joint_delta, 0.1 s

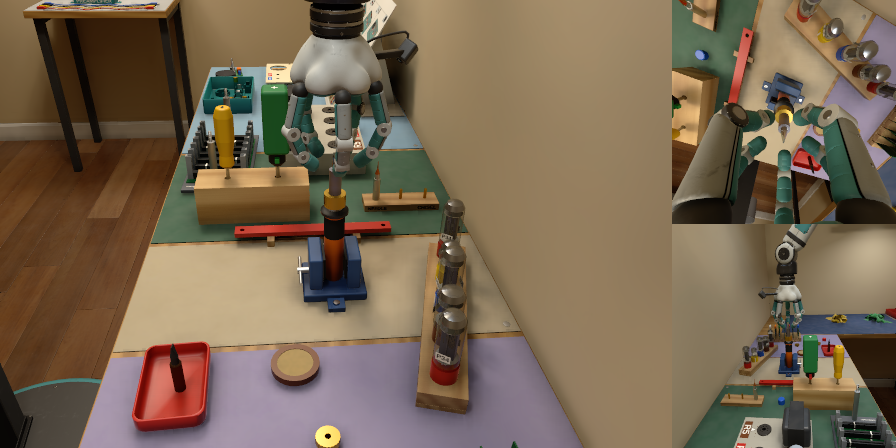R joints 17 44 98 0 37 112, 590 -164 210, 1 0 -100, -63 -78 0, 46, tips 0 -31 147, 29 -10 146, 19 25 146, -18 26 147, -29 -10 146. Torso joints 869. Base. Camera 450 -775 506, 19 82 -54, 98 -22 2

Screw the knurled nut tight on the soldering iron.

R500448507500547500499t500500500i500500500m500500500r500500500l500501500
